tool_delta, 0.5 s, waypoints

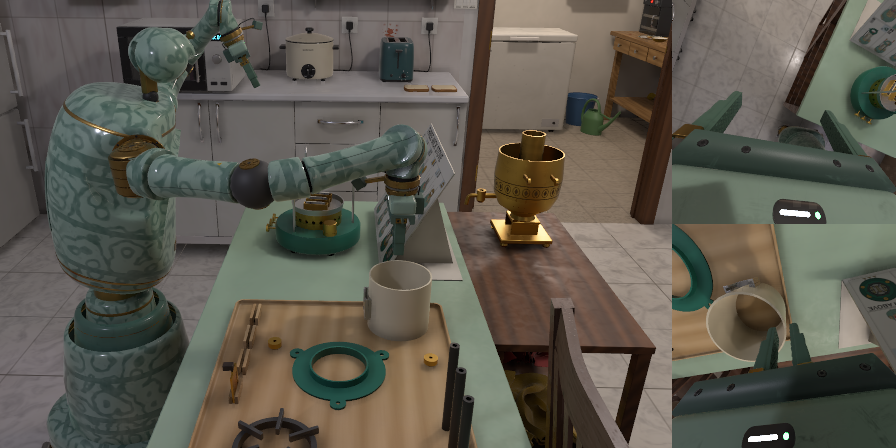R 131 552 1128, 0 100 0, 0 0 100, 17. L -244 359 1871, 41 91 8, 18 0 -98, 110. Base. Camera 705, 0 41 91, 100 -1 0

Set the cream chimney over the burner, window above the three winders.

R500501513500499499500 L500500500
